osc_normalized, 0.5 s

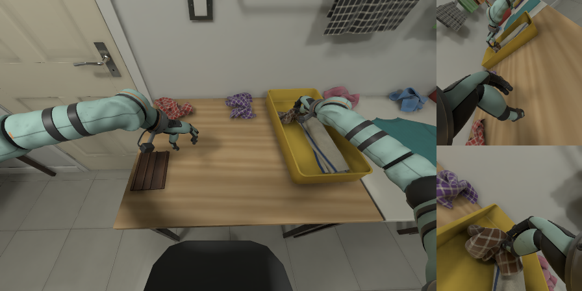R 671 -342 84, 35 1 -94, 94 3 35, 0, tips 13 40 102, 19 49 105, 3 46 104. L 451 106 138, 0 0 -100, -50 87 0, 44, tips 13 -11 105, 17 -68 105, 4 -67 105. Base. Head 0 46. Camera 144 -1 550, 59 0 -81, 0 -100 0

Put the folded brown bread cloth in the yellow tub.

[-0.318, -0.001, -0.230, -0.002, -0.031, 0.012, 1.00, 0.000, 0.000, 0.000, 0.000, 0.000, 0.000, 0.000, 0.000, 0.000, 0.000, 0.000, 0.000, 0.000, 0.000, 0.000, -0.08, 0.000, 0.000, 0.000, 0.000, 0.000, 0.000, 0.000, 0.000, 0.000, 0.000, 0.000, 0.000, 0.000, 0.000]
